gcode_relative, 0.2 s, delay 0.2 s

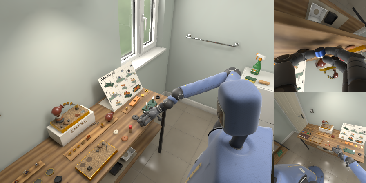R 644 -305 29, 63 44 -64, -39 89 23, 21, tips 0 -25 159, 15 21 161, -15 17 159. Base. Camera 120 515 995, 45 -68 -58, -83 -55 0

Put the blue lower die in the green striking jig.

G91 G1 X1.2 Y-0.2 Z-0.7 A1.7 B-6.1 C-1.4 S5.6
M100 (index) 0.0 -1.2 -0.2
